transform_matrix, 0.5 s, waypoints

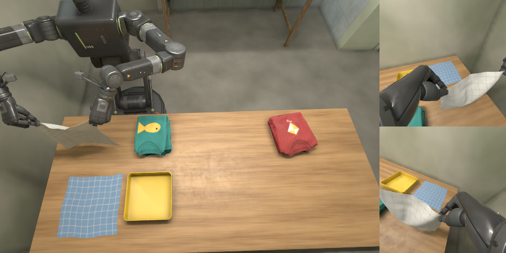R 555 -177 313, 1 37 -93, 100 -3 0, 0, tips 11 42 125, 17 52 126, 6 45 63, -10 43 56, -22 42 51. L 562 53 314, -2 -57 -82, -100 3 0, 0, tips 15 -41 125, 17 -51 126, 7 -45 63, -10 -43 56, -22 -42 51. Base. Camera 969 443 1074, -42 2 -91, 7 100 -1
right matrix: 0.028 1.000 0.006 0.555 0.927 -0.028 0.374 -0.177 0.374 -0.004 -0.928 0.313; gripper: 0.000; thumb: 0.011 0.042 0.125; index: 0.017 0.052 0.126; middle: 0.006 0.045 0.063; ring: -0.010 0.043 0.056; little: -0.022 0.042 0.051
left matrix: -0.022 -1.000 -0.018 0.562 -0.821 0.028 -0.570 0.053 0.570 0.002 -0.821 0.314; gripper: 0.000; thumb: 0.015 -0.041 0.125; index: 0.017 -0.051 0.126; middle: 0.007 -0.045 0.063; ring: -0.010 -0.043 0.056; little: -0.022 -0.042 0.051
base: 0.000 0.000 0.000

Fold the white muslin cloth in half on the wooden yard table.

right matrix: 0.028 1.000 0.010 0.611 0.927 -0.030 0.373 -0.179 0.373 -0.001 -0.928 0.295; gripper: 0.001; thumb: 0.018 0.067 0.115; index: 0.022 0.027 0.114; middle: 0.006 0.044 0.063; little: -0.021 0.041 0.051
left matrix: -0.022 -1.000 -0.014 0.619 -0.821 0.026 -0.571 0.052 0.571 -0.001 -0.821 0.296; thumb: 0.018 -0.066 0.115; index: 0.022 -0.028 0.114; little: -0.021 -0.041 0.051
